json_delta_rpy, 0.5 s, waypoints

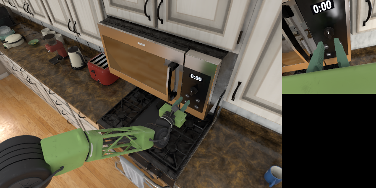R 1210 -275 566, 100 3 0, 3 -100 0, 28. Base. Camera 663 -547 1231, 48 50 -72, 66 -75 -8

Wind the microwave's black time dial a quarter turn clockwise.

{"arm": {"position": {"x": 37.5, "y": 0.6, "z": -0.6}}, "base": {"forward": 0.2, "left": 0.0, "turn_left": 0.0}}
